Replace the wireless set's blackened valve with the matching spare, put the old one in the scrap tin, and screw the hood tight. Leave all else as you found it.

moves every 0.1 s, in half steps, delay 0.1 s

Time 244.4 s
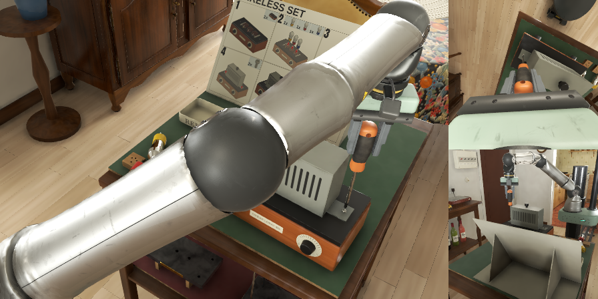C541 R565631403500600500405500531032e504572336

R499498503503612501500e484482515
R500498500500612500500
R502500499500612500500
R500500500500612500500e485486514
R501500497500612500500
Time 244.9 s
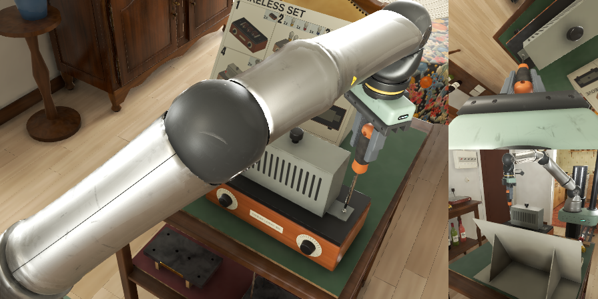C541 R566631403500600500483500599032e499568341

R502500499500612500500
R500498500500612500500e485486517
R499500498500612500500
R501500497502612499500
R498498501502612499500e486490516
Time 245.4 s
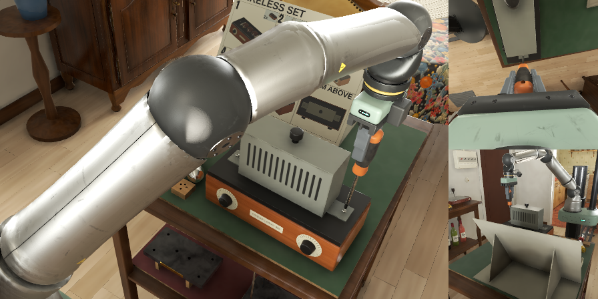C541 R566631403500600500572500569032e496565345

R500502500500612500500
R500508500500604500500
R498512501500564500500
R499514498
R502510499
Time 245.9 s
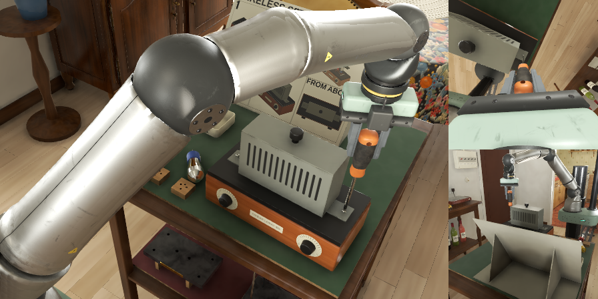C541 R566633403500600500599500483032e493562350

R500506500500500500500
hold
hold
R503506501500450500500e511508488
R503506501500402500500
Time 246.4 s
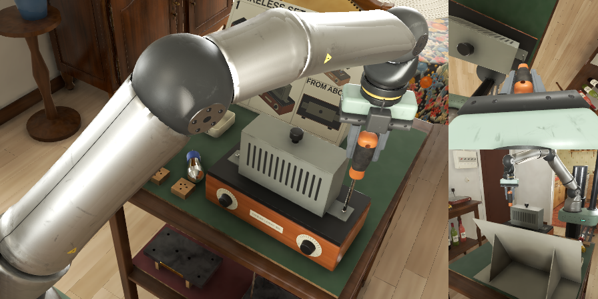C541 R566633403501600500600499498032e493563349

R503506501500388500500
R501506502500386500500e518512477
R503506501500386500500
R502506499500386500500
R500506500500386500500e517516478
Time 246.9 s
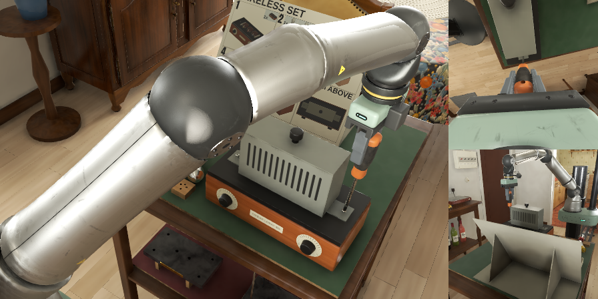C541 R566633403500600500550500587032e497566344

R500506500500384500500
R502506499500386500500
R502506499500386500500e521518477
R502506499499384498500
R502506499500386500500
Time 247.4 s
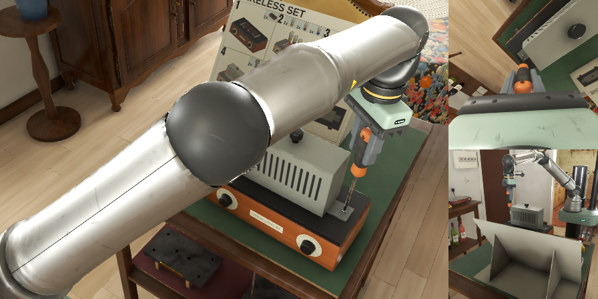C541 R566633403500600500447500584032e502570339

R502506499499386498500e520524480
R502506499499386498500
R502506499500386500500
R502506499500386500500e520524483
R502506499499386498500
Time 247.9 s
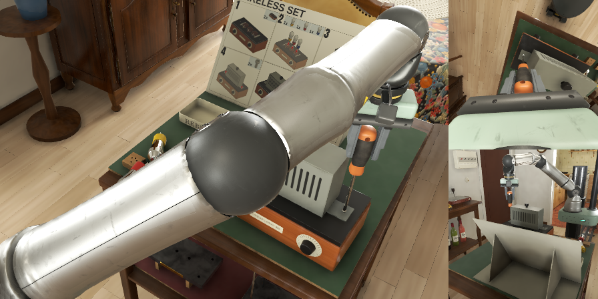C541 R565633403500600500400500504032e506574335

R502506499500386500500e519526481
R502506499500386500500
R502506499500384500500
R502506499502384499500e516528485
R502504499502394499500
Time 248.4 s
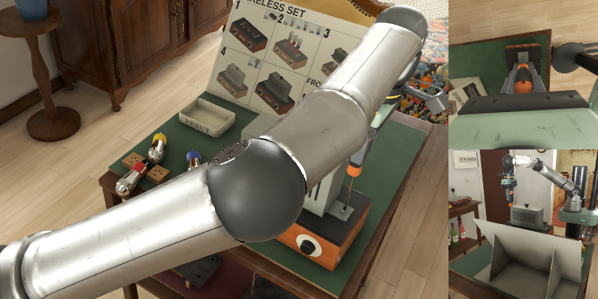C541 R565633403500600500460500408032e511582331

R502494499502434499500
R502484499500484500500
R502486499500544500500e495490503
R500494500500590500500e492484505
R500498500500608500500
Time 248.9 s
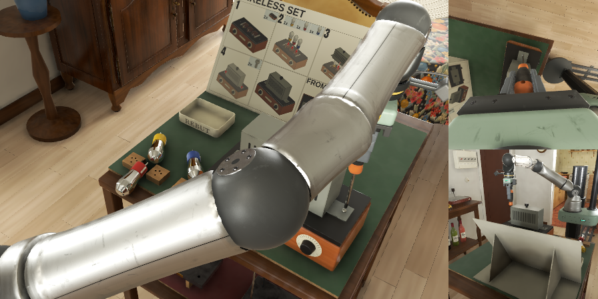C541 R566631403500600500453500412032e511581331

R499500503500610500500
R501500502500612500500e483478511
R500498500500612500500
R500498500500612500500e484480512
R500498500500612500500
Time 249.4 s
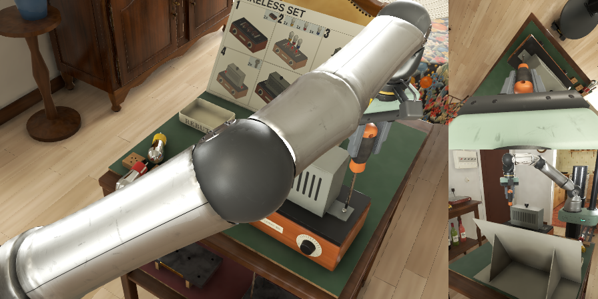C541 R566631403500600500401500488032e507576334

R502500499501612502500
R500498500502612499500e484482512
R500500500500612500500
R500500500501612502500
R501500502500612500500e485484517
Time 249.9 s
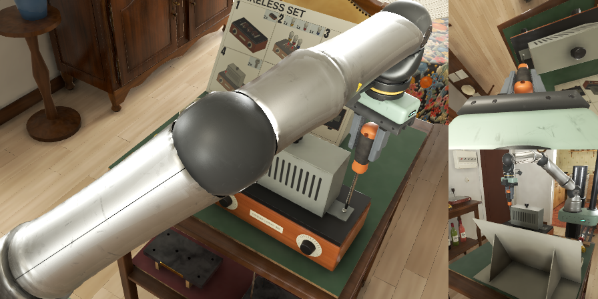C541 R566631403500600500452500588032e501570339

R500498500500612500500
R500500500502612499500
R499500498500612500500e484486515
R500498500500612500500
R502500499500612500500
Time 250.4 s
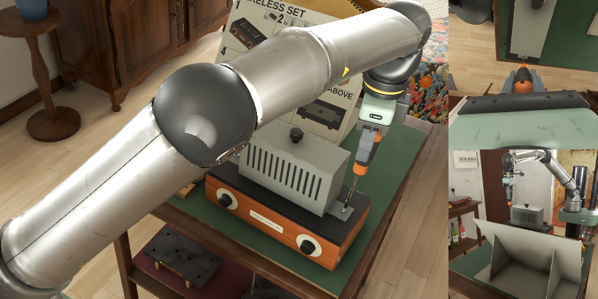C541 R566631403500600500555500583032e497566344

R500498500500612500500e486490516
R499500498502612499500
R499504498502612499500
R498506501500604500500
R500512500500564500500
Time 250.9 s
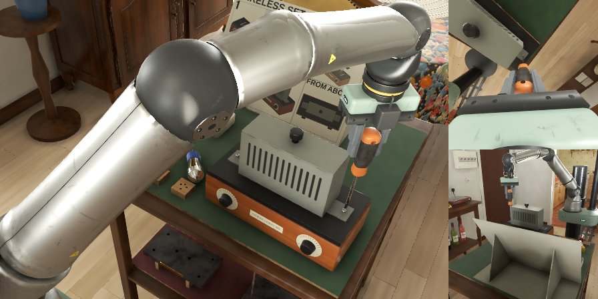C541 R566631403501600500600499493032e493563350

R500514500500522500500
R500510500
hold
hold
R502506499500450500500e512508485
R503506501500402500500
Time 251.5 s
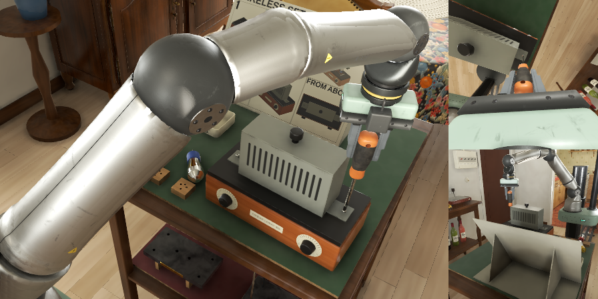C541 R566633403500600500599500488032e493563349

R503506501500388500500
R501506502499386498500e517512478
R500506500500386500500
R502506499500386500500
R502506499500386500500e518514477
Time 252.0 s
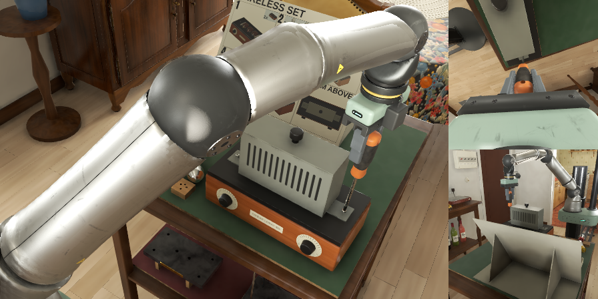C541 R566633403500600500559500581032e497566344

R502506499500386500500
R502506499500384500500
R500506500499384498500e518518479
R502506499499386498500
R502506499500386500500
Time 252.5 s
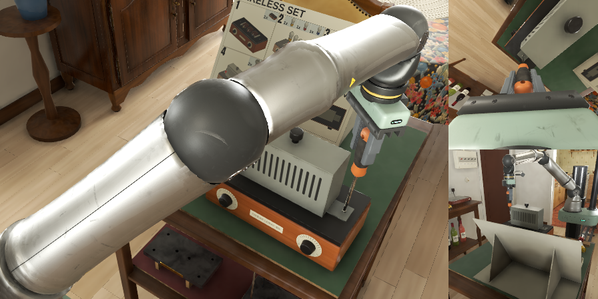C541 R565633403501600500456500590032e502570339

R502506499500386500500e520522480
R502506499499386498500
R502506499500386500500e520524480
R502506499500386500500
R502506499500384500500
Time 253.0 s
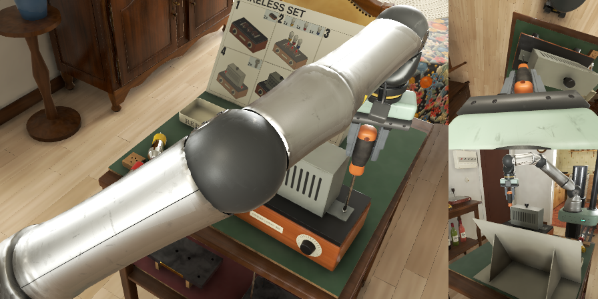C541 R565633403500600500400500504032e507576334

R502506499502384499500e517526482
R502506499502386499500
R502506499502386499500e518528484
R502506499501386497500
R502504499500394500500
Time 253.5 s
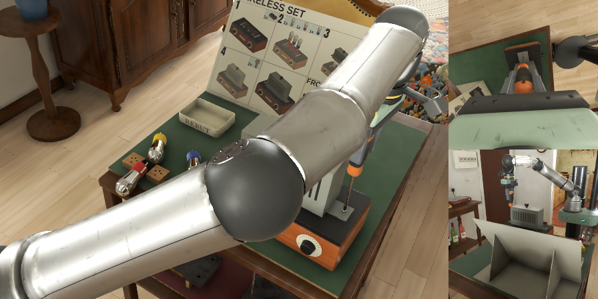C541 R565633403500600500450500413032e511582331

R503494501500432500500e510516494
R502484499502484499500
R500486500502544499500
R500494500500590500500
R501500502500608500500e488480510
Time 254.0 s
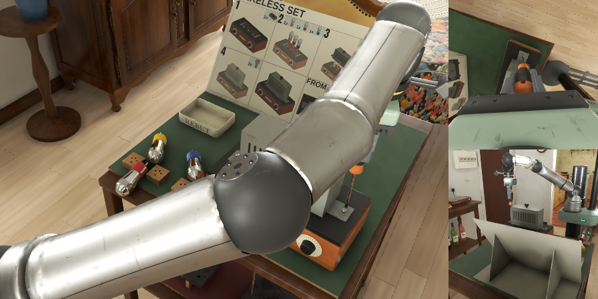C541 R566630403500600500463501407032e510581331

R500498500500612500500
R500498500501612502500
R500498500501612502500e486480511
R500500500500612500500
R501500502500612500500
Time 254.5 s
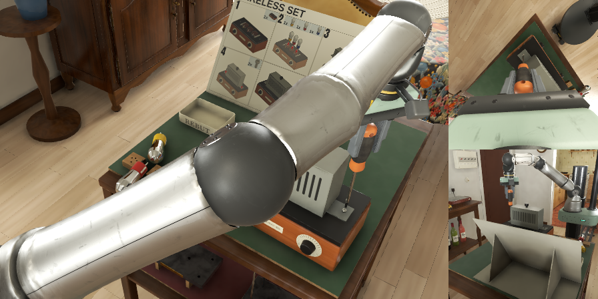C541 R566630403500600500402500478032e507576334

R498498501500612500500e485482514
R502498499500612500500
R502500499501612502500
R500498500500612500500e484482515
R500500500500612500500
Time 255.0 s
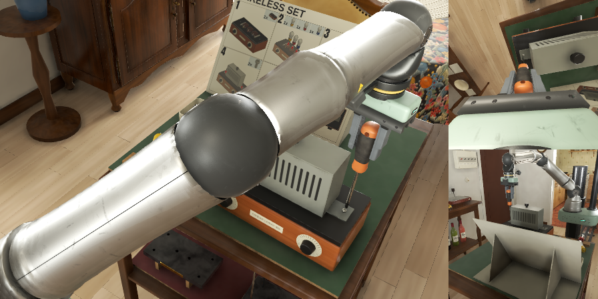C541 R566630403500600500443500582032e502570339

R500500500500612500500
R500500500502612499500e484486515
R500500500502612499500
R502500499500612500500
R500498500500612500500e487488518
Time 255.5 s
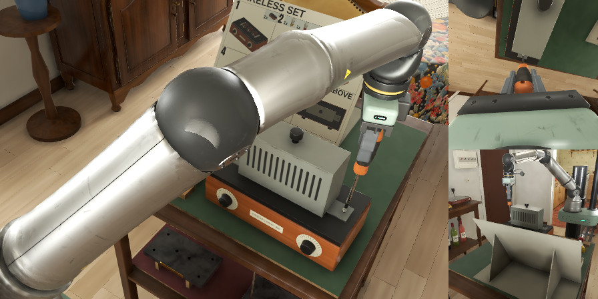C541 R566630403501600500546499589032e497566345

R499498498500612500500
R499500498503612501500
R500504500502612499500
R499506498500604500500e491494515
R498512501500564500500
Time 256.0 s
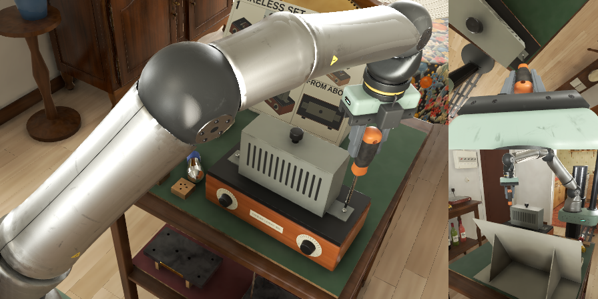C541 R566631403501600501599499511032e493563349

R500514500
R500510500500502500500
hold
hold
R501506502500452500500
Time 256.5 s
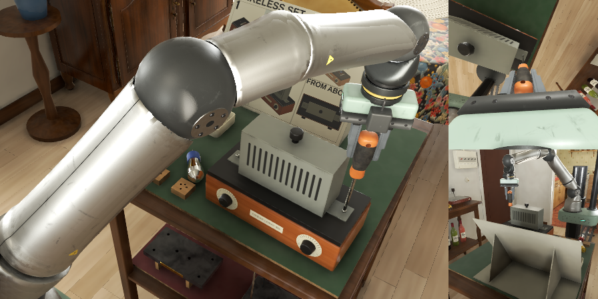C541 R566632403500600500599500483032e493563349

R501506502500404500500
R503506501500386500500e517512478
R502506499500384500500
R502506499500386500500
R500506500499386498500e518514477
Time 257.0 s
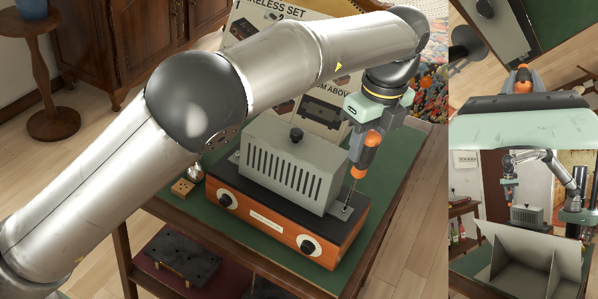C541 R566632403500600500575500566032e497565345

R500506500499386498500
R502506499500386500500
R502506499500386500500e519518478
R502506499500386500500
R502506499500386500500
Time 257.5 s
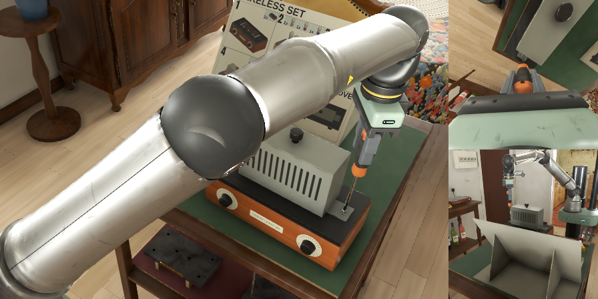C541 R566632403500600500477500597032e501570339

R502506499499384498500e520520480
R502506499499384498500
R502506499500386500500
R502506499500386500500e520524480
R502506499500386500500
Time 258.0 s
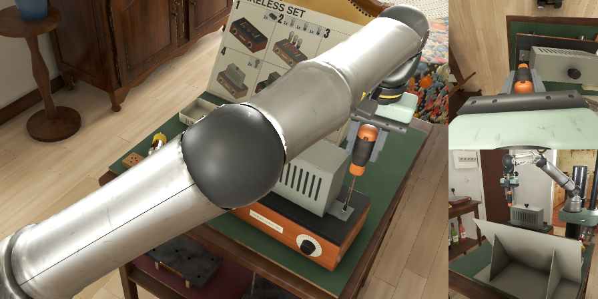C541 R565632403500600500403500525032e506575335

R502506499502386499500
R502506499502386499500e517526482
R502506499500386500500
R502506499500386500500e518528484
R502506499502386499500
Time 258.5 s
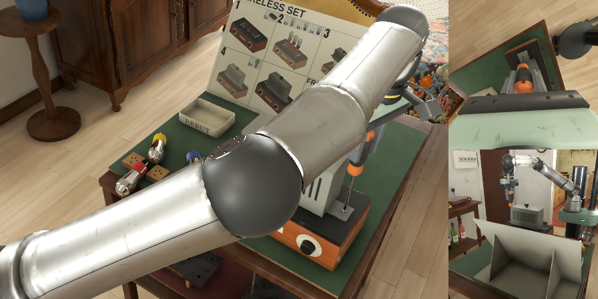C541 R565632403500600500433500426032e511581332

R503504498502394499500
R502494499502432499500
R501484502502482499500e502504499
R500484500502544499500e495492503
R500494500500590500500e488482508
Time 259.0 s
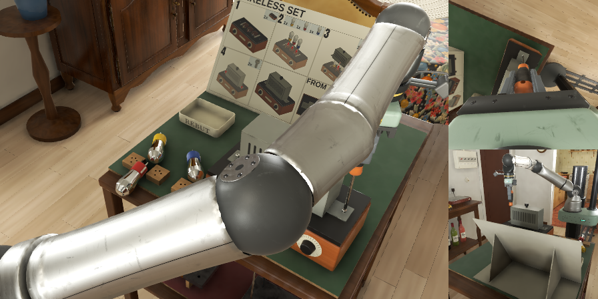C541 R566630403500600501481501402032e512583330

R500498500500608500500
R500500500500612500500
R500500500501612502500e486478511
R501500502501612502500
R500500500500612500500e487480513
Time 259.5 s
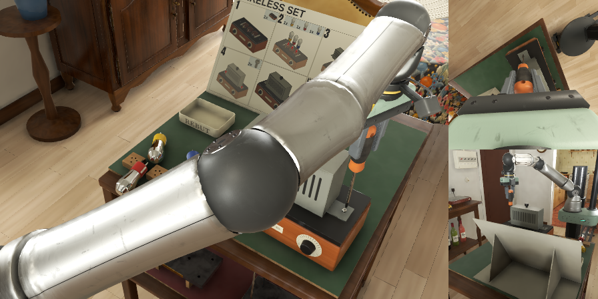C541 R566630403500600501406500467032e507576334

R498498501500612500500
R500498500501612502500
R502498499500612500500e484482515
R500500500500612500500
R500500500500612500500
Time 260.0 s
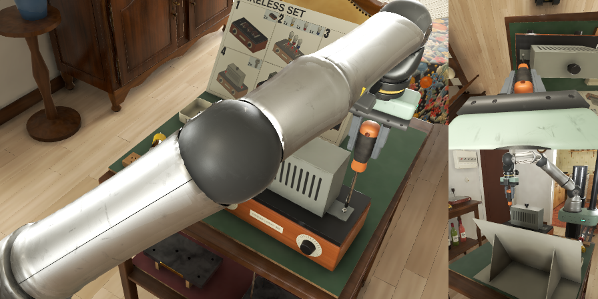C541 R566630403501600500427500568032e503571338

R500498500500612500500e486484516
R502498499500612500500
R502500499503612501500
R500500500502612499500
R500500500500612500500e486490516
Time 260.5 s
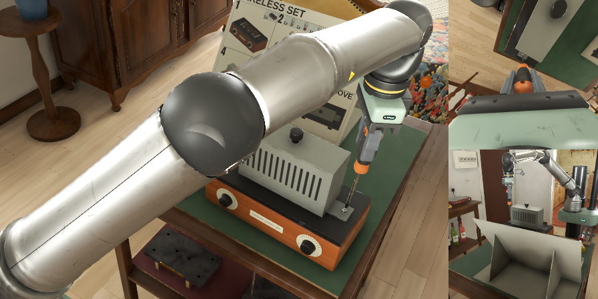C541 R566630403500600501526499597032e498566343

R500500500500612500500
R502500499500612500500
R500498500500612500500
R500502500500612500500e488492515
R499506498502604499500
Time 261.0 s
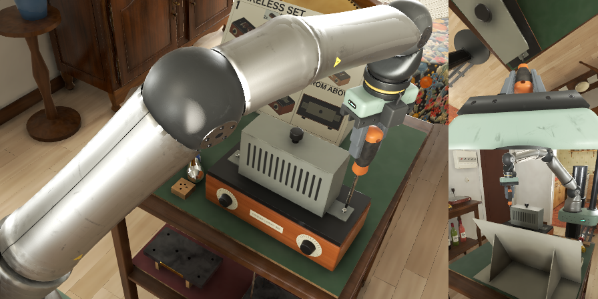C541 R566630403500600500598500522032e494564348

R499512498502564499500
R500514500
R500510500
R501506502500500500500
hold
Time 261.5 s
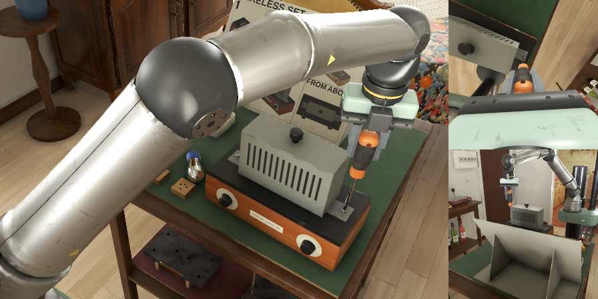C541 R566632403500600500599500483032e493563349

hold
R500506500500450500500
R501506502500402500500e514510481
R501506502500388500500
R502506499500386500500
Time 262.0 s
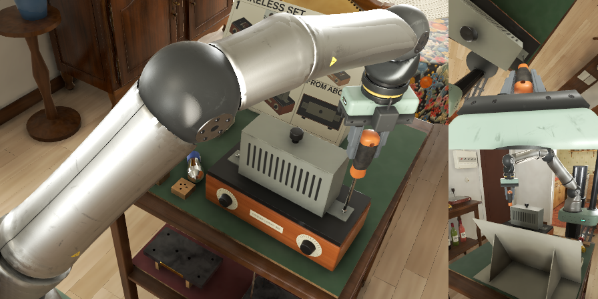C541 R566632403500600500598500519032e495564348

R500506500500386500500e517512475
R502506499500386500500
R502506499500386500500
R500506500500384500500e518518477
R500506500500384500500
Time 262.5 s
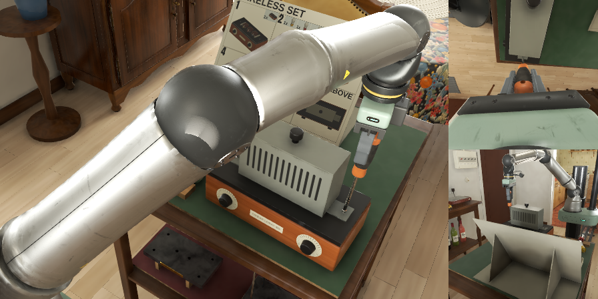C541 R566632403500600500530500595032e499567343

R502506499500386500500
R502506499500386500500e519520478
R502506499499384498500
R502506499500386500500
R502506499499386498500e520524480
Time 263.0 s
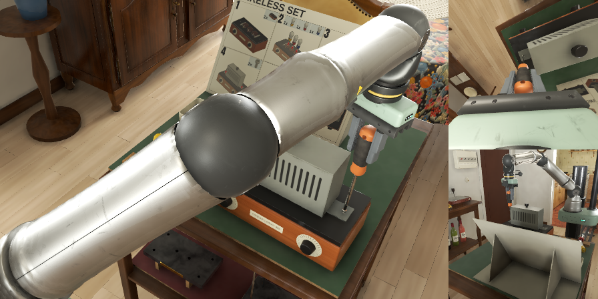C541 R566632403500600500430500571032e503572337

R502506499499384498500
R502506499502384499500
R502506499502386499500e517524482
R502506499500386500500
R502506499500386500500e518528484
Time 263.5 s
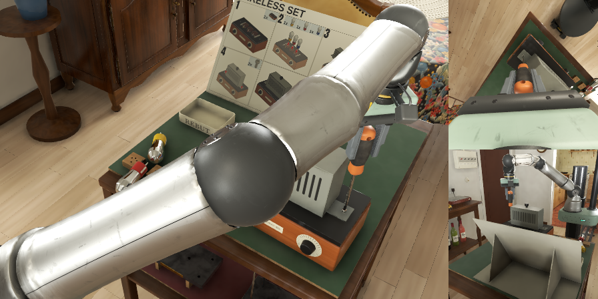C541 R565632403500600500404500471032e508577333

R502506499502386499500
R503506498502386499500
R503504501500394500500e515526490
R503494501500432500500
R502484499502482499500
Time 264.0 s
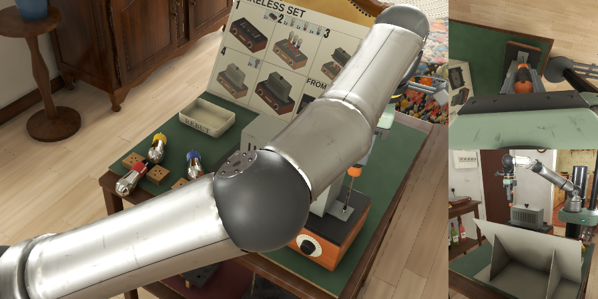C541 R565632403500600500478500403032e512584331

R500484500501540497500
R500494500500584500500e489482505
R500500500501600502500
R500498500500602500500
R498498501500602500500e487480509
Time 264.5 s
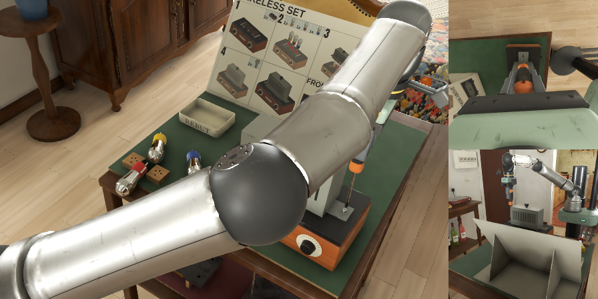C541 R566630403500600500439500421032e510581332

R500500500500602500500
R502500499500604500500
R499498503500604500500e486482511
R500498500500602500500
R502500499501602502500
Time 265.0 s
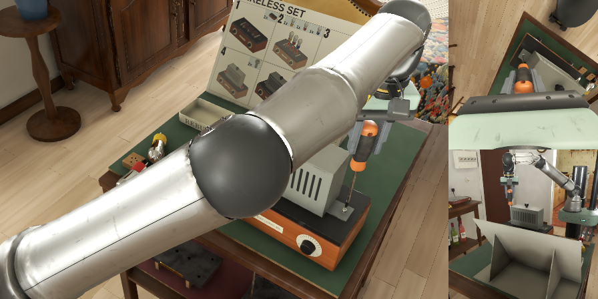C541 R566630403500600500402500518032e505574335

R499498503502604499500e484484512
R500500500500604500500
R501500497500602500500
R500500500500602500500e485484514
R500502500500604500500
